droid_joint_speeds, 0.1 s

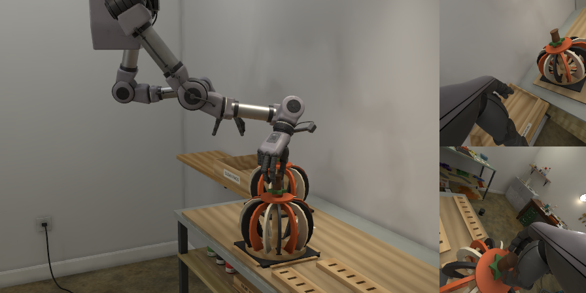R joints 30 -3 51 -31 -106 128, 491 -342 248, -1 0 -100, -62 -78 0, 39, tips 15 20 125, 23 74 125, 5 74 125, -11 40 65, -27 38 59. L joints -20 14 117 8 -59 7, 372 324 259, 0 0 -100, -100 0 0, 96, tips 15 12 123, 26 -105 124, 5 -106 125, -16 -106 122, -40 -102 103. Torso joints 789. Base. Camera 280 -1943 697, 2 98 -21, 100 -3 0

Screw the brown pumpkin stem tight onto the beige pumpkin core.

[-0.04, -0.01, 0.32, -0.05, -0.25, -0.15, 0.60, 0.000, 0.000, 0.000, 0.000, 0.000, 0.000, 0.000, 0.000, 0.000, 0.000, 0.000, 0.000, 0.000, 0.000, 0.000, 0.00, 0.00, 0.00, 0.00, 0.00, 0.00, 0.00, 0.000, 0.000, 0.000, 0.000, 0.000, 0.000, 0.000, 0.000, 0.000, 0.000, 0.000, 0.000, 0.000, 0.000, 0.000, 0.000, 0.000, 0.000, 0.00]
